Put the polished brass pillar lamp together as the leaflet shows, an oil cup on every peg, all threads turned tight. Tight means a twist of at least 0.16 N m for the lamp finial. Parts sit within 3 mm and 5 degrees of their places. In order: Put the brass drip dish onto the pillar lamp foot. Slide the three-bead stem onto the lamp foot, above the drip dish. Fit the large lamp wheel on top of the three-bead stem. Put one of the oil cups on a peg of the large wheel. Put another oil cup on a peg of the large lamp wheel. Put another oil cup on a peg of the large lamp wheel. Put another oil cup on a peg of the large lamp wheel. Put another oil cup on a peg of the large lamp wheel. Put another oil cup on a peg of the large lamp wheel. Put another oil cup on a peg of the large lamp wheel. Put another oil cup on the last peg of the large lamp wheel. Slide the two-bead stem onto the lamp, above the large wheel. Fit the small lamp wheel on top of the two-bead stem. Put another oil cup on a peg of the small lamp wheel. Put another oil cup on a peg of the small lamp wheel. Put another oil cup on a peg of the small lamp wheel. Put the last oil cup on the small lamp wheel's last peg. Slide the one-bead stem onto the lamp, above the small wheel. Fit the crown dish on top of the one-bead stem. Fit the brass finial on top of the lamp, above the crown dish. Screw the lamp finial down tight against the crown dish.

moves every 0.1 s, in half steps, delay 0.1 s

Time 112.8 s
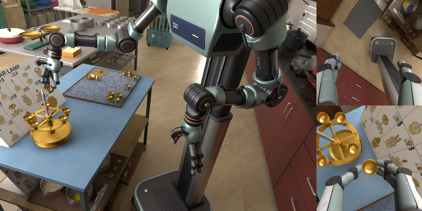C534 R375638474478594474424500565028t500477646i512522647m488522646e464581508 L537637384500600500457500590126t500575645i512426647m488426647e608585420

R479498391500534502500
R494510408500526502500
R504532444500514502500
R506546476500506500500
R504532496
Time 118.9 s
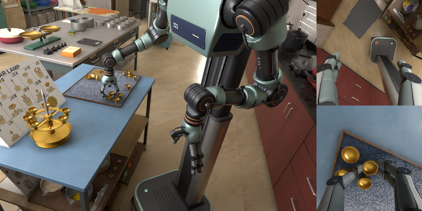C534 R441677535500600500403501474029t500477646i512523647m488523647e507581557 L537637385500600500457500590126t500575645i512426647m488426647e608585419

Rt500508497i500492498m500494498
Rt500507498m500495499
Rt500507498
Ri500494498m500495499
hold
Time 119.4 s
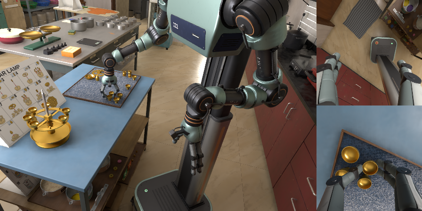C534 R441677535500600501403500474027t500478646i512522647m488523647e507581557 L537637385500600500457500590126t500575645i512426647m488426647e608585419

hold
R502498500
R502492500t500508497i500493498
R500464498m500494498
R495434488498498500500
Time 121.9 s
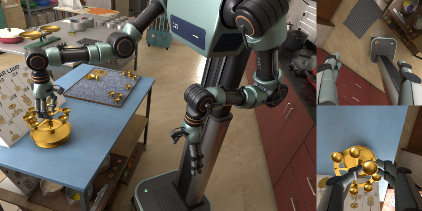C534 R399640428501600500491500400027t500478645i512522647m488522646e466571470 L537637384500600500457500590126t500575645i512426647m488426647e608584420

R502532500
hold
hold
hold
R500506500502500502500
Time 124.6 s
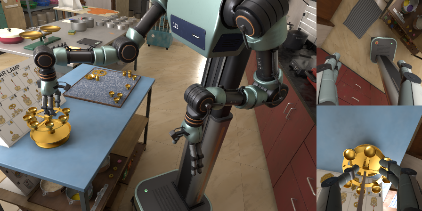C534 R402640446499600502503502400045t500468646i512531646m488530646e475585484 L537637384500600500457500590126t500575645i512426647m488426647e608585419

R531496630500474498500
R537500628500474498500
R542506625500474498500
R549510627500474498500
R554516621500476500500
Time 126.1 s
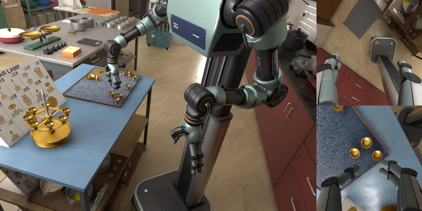C534 R450660538500600501568500427045t500468646i512531646m488531646e506557576 L537637385500600500457500590126t500575645i512426647m488426647e608585419

R524552524500494500500
R510532505
hold
R500500498
hold
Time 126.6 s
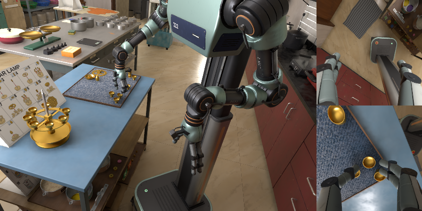C534 R455669544500600500571500430045t500468646i512531646m488531646e511563573 L537637385500600500457500590126t500575645i512426647m488426647e608585419

R500500500t500505500i500496500m500496500
R500514500m500495500
R502530498t500506499i500496500
R502536498t500506499i500496500m500495500
R502530498500500502500t500505500i500496500m500495500
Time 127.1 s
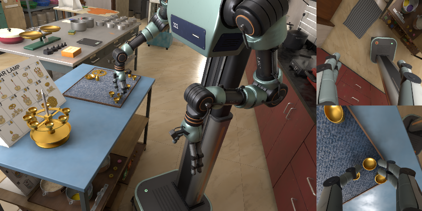C534 R455674544500600500571500429035t500474645i512527646m488526646e513569568 L537637385500600500457500590126t500575645i512426647m488426647e608585419

R502516498t500504500i500496500m500495500
Rt500498500i500496500m500495500
Ri500496500m500501500
Rt500504499i500499500m500499500
Rt500509498i500499499m500498499
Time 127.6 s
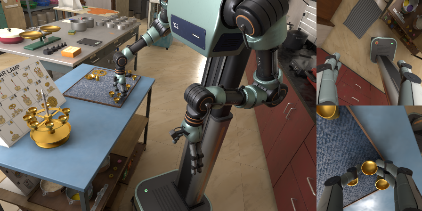C534 R455678544500600500571500429030t500475645i512522646m488522647e514571567 L537637385500600500457500590126t500575645i512426647m488426647e608585419

Ri500497499m500496499
Rt500506499i500495499m500495499
hold
hold
Rm500495498
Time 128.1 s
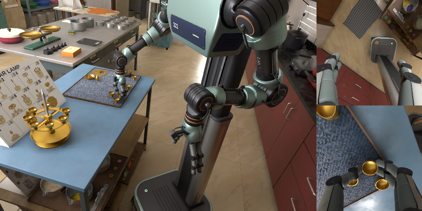C534 R455678544500600500571500429028t500477645i512522646m488522647e514571567 L537637385500600500457500590126t500575645i512426647m488426647e608585419

Rt500506498
hold
R500498498t500507498m500495499
R498498498i500495498
hold
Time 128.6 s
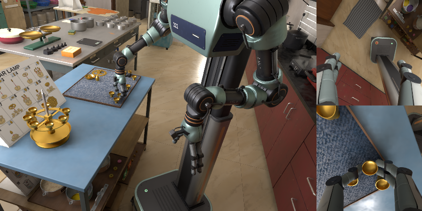C534 R455678544500600500571500429027t500477645i512522646m488522646e514571567 L537637385500600500457500590126t500575645i512426647m488426647e608585419

hold
Rt500507498
Ri500494499m500494499
R500482498t500508498
R498450496500502500500m500494498
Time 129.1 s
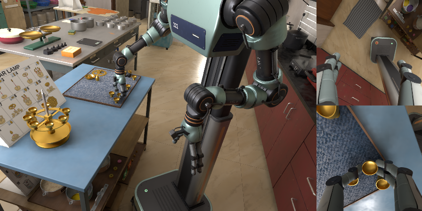C534 R455677544500600500571500429027t500477645i512522646m488522647e513570568 L537637385500600500457500590126t500575645i512426647m488426647e608585419

R489438483500506500500
R471446456500512500500t500508497
R451454431500520500500
R436460412500528498500
R429462402500530498500
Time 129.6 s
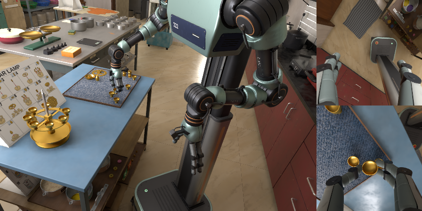C534 R447663533500600500562500421027t500478645i512522646m488522646e507571566 L537637385500600500457500590126t500575645i512426647m488426647e608585419

R427460401500530500500
R431462404502530500500
R431462404500530500500
R429462401500530502500
R429462405502530502500
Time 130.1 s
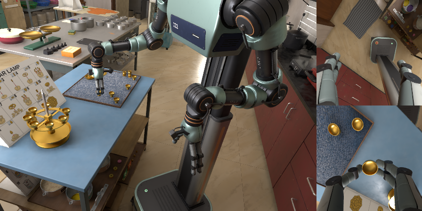C534 R426653506500600500536500407027t500478645i512522646m488522646e496590538 L537637385500600500457500590126t500575645i512426647m488426647e608585420

R429460403500530500500
R429462403500530500500
R429462403500532500500
R431462404500530500500
R436464410500528502500
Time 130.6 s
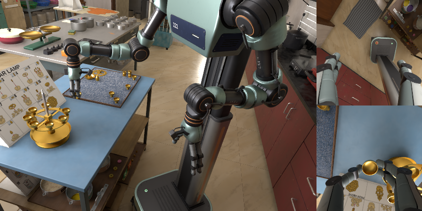C534 R406643479501600500508500400027t500478645i512522646m488522646e477590507 L537637384500600500457500590126t500575645i512426647m488426647e608585420

R445472422500524502500
R462496446500518502500
R480526471
R495534492
R500518500
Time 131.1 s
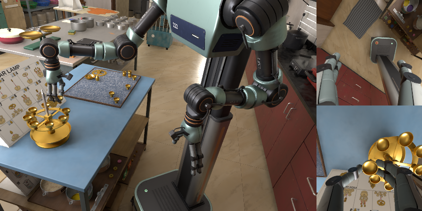C534 R395643464501600501492501400027t500478645i512522646m488522646e468583494 L537637384500600500457500590126t500575645i512426647m488426647e608585420

hold
R502498500500502500500
hold
hold
R502506502496500500500
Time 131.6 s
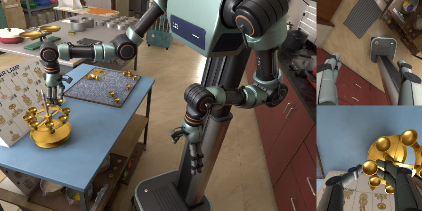C534 R395645464500600501491501400027t500478645i512522646m488522646e468583493 L537637384500600500457500590126t500575645i512426647m488426647e608585420

R502514502494500498500
R502518502
R502514500
R502512500
R502510500
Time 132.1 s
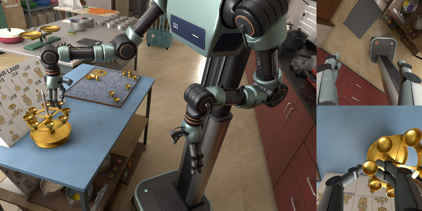C534 R395649464501600498491498400027t500478645i512522646m488522646e468583494 L537637384500600500457500590126t500575645i512426647m488426647e608585420

R502506500
hold
hold
hold
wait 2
R504496502
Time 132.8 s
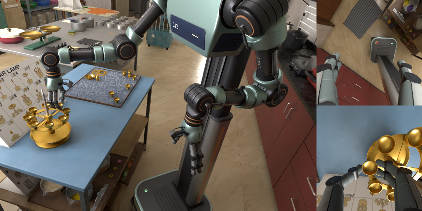C534 R395650464501600498491498400027t500478645i512522646m488522646e468583494 L537637384500600500457500590126t500575645i512426647m488426647e608585420

hold
hold
hold
R502500502500498500500t500504499i500496499m500497499
R502498502500496500500t500499500i500499500m500499500
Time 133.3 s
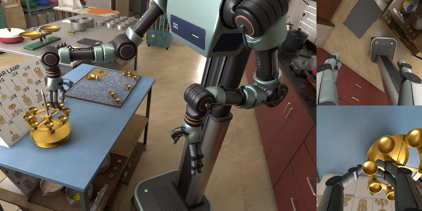C534 R395650464501600498491498400027t500478645i512522646m488522646e468583494 L537637384500600500457500590126t500575645i512426647m488426647e608585420

R502496500500496500500t500498500i500502500m500501500
R502496500500496500500t500498500i500503500m500503500
Rt500497500i500504500m500504500
Rt500494500i500506500m500506500
Rm500505500
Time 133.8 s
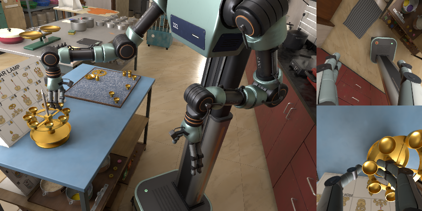C534 R395650464502600498494498400034t500474645i512526647m488525646e468583494 L537637384500600500457500590126t500575645i512426647m488426647e608585420

Rt500496500i500503500
R502496500 L502498500
R502486500e500488500 L502488500e498490498
R502472502e500472500 L502472500e498474500
R502462502e500462500 L502462502e498462500
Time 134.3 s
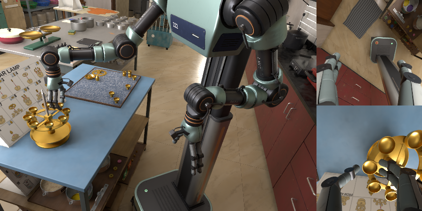C534 R395647464501600498494498400043t500469645i512530647m488530647e468580494 L537634384500600500457500590126t500575645i512426647m488426647e608582419

R504462502e500460500 L502462502e498462500
R504470500e498470500 L502472502e500470500
R502486500 L502488500
hold
hold
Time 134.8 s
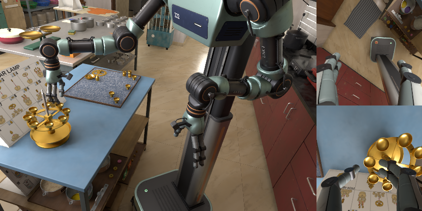C534 R395641464502600498494498400043t500469645i512530647m488530647e468574494 L537629384500600500457500590126t500575645i512426647m488426647e608576419

hold
hold
R505500538494514496500
R509506576487530491500
R517510603483546487500
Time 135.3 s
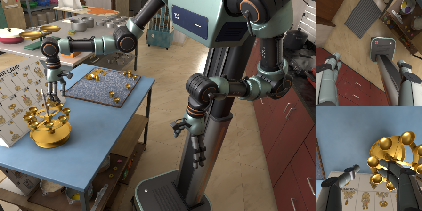C534 R396642471504600493483494402043t500469645i512530647m488530647e468575501 L537629384500600500457500590126t500575645i512426647m488426647e608576419

R526510617481556485500
R534510622483562485500
R540510618485564483500
R544512617487566483500
R546512619487570483500
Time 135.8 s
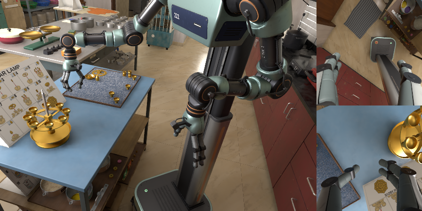C534 R405646503509596474430488429043t500469645i512530647m488530647e476575534 L537628385500600500457500590126t500575645i512426647m488426647e608576419

R550510617489574483500
R552510619491576481500
R556512619493576482500
R556512617497576484500
R558510614499578484500
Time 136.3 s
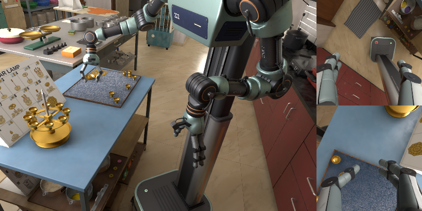C534 R419649536501593464400499494043t500469645i512530647m488530647e490560563 L537628385500600500457500590126t500575645i512426647m488426647e608576419

R556510611499578484500
R558510610499576486500
R558510610501576488500
R560510612503580490500
R557512608503578492500
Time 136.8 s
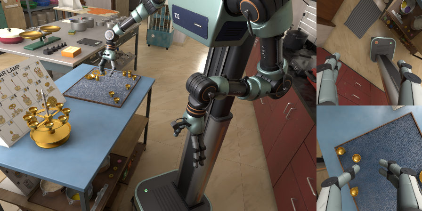C534 R434653568486594469424510564043t500469645i512530647m488530647e497541578 L537628385500600500457500590126t500575645i512426647m488426647e608576419

R557512608506576494500
R562510612508578495500
R561510608508578497500
R559512610510578499500
R557512606510576503500
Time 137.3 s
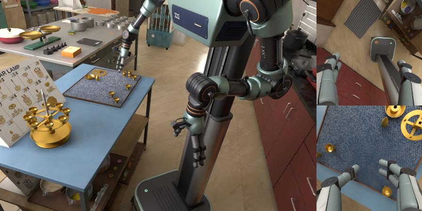C534 R450657599474596490489507599043t500469645i512530647m488530647e503535581 L537628385500600500457500590126t500575645i512426647m488426647e608576419

R557512604511574507500
R552514593511564507500
R543518577511552507500
R525528546508530505500
R509534517504512502500
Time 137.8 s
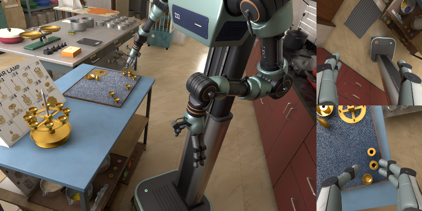C534 R462662623469594514541500591043t500469645i512530647m488530647e512544579 L537628385500600500457500590126t500575645i512426647m488426647e608576419

R502524502
hold
hold
R502498498
R502500498t500504500i500496500m500496500
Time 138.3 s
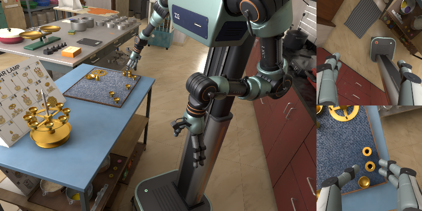C534 R462666623469594515542500591043t500469645i512530647m488530647e512549576 L537628385500600500457500590126t500575645i512426647m488426647e608576419

R504514498t500505500i500495500m500495500
R506530498t500505500i500495500m500495500
R504536498t500505500i500495500m500495500
R502530498t500505500i500495500m500495500
R502516496t500505500i500495500m500495500
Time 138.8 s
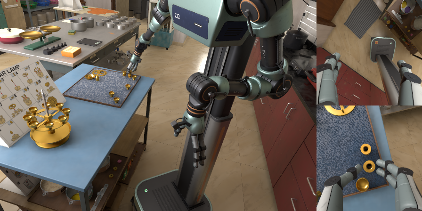C534 R463673623469594514542500591029t500477645i512523647m488523646e509559569 L537628385500600500457500590126t500575645i512426647m488426647e608576419

Rt500505500i500495500m500495500
R502498500t500505500i500495500m500495500
Rt500502500i500499500m500495500
Rt500499500m500495500
R500498498m500495500
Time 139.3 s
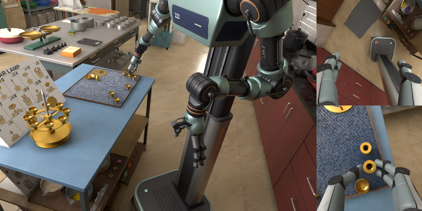C534 R463674623469594515542500591021t500479646i512520647m488516647e508560569 L537628385500600500457500590126t500575645i512426647m488426647e608576419

Rm500495500
Rt500505499i500497499m500499499
Rt500509497i500494498m500497498
Rt500512496i500492497m500494497
Rt500508497i500493498m500495498
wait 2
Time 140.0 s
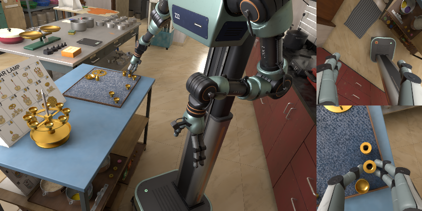C534 R463674623469594515542500591018t500481645i512519647m488514646e508560569 L537628385500600500457500590126t500575645i512426647m488426647e608576419

Rm500495498
R500496498
hold
R498496498
hold
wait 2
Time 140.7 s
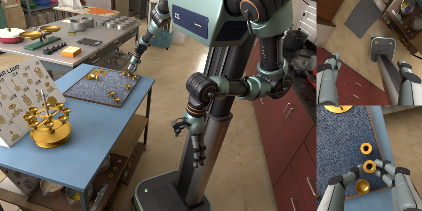C534 R463674623469594515542500591018t500481645i512519647m488514646e508560569 L537628385500600500457500590126t500575645i512426647m488426647e608576419

R502480498
R500462498
R492454495
R475456484498496502500
R449468457498484500500t500508497m500494498
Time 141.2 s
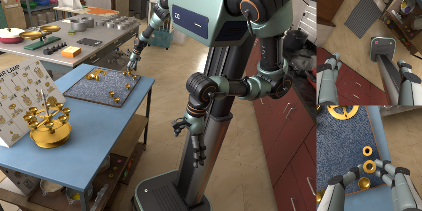C534 R460665622469594514541500591018t500481645i512519647m488514646e511548576 L537628385500600500457500590126t500575645i512426647m488426647e608576419

R429482431500476500500t500509497i500491497
R422482413500472500500t500510496m500493497
R427476401500468500500
R435468392500466500500
R441464390500466500500m500493498
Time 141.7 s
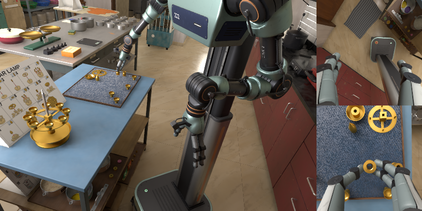C534 R441660598466594505514500599018t500481645i512519647m488514646e505541579 L537628385500600500457500590126t500575645i512426647m488426647e608576419

R440460382500464500500
R446460383498466500500
R450456379498466500500
R452454377500466500500
R456454381500466500500
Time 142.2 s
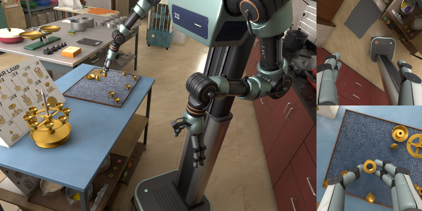C534 R425649566467594494481500598018t500481645i512519647m488514646e495533580 L537628385500600500457500590126t500575645i512426647m488426647e608576419

R458452379498464502500
R460452380498466500500
R460450378498466500500
R462450380500466500500
R464448378500466500500
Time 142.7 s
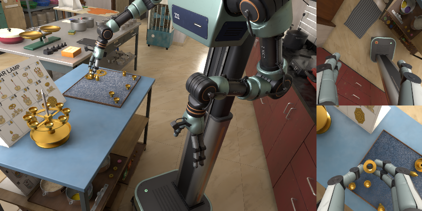C534 R413636532471594483450500587018t500481645i512519647m488514646e492544575 L537628385500600500457500590126t500575645i512426647m488426647e608576419

R466448378498466502500
R466450380498466502500
R464448376500466500500
R466448378500468500500
R468448378500468500500
